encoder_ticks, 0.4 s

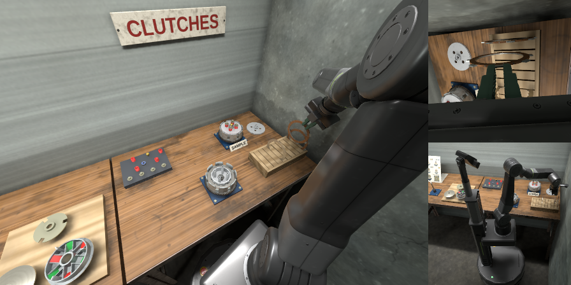R joints -28 21 88 13 50 35, 523 215 1054, 25 33 -91, -19 -91 -38, 11. Torso joints 432. Base. Head 50 45. Camera -116 63 1476, 45 54 -71, 77 -64 0
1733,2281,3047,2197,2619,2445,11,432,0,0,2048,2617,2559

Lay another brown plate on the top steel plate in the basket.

1733,2223,2976,2238,2800,2503,0,432,0,0,2048,2617,2558
